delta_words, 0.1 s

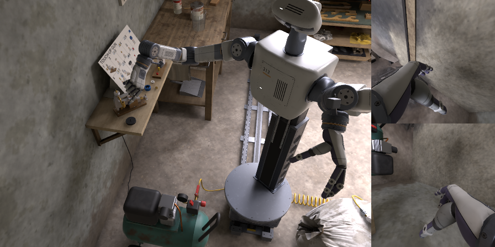R -299 890 1007, -76 64 -8, 28 22 -94, 72, tips 15 -12 123, 15 105 124, 6 44 75, -10 40 66, -21 38 60. L 306 678 415, -68 66 -32, -54 -16 83, 96, tips 15 12 123, 21 -106 124, 4 -106 125, -13 -107 122, -28 -104 102. Base. Camera 1215, -3 74 67, 100 3 0

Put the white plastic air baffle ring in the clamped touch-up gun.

R right 5 down 24 away 36 tipnear 10 cw 6 tipright 13 close 1t500500500i501500501m501500501r500500501l500500500 L right 0 B500500500
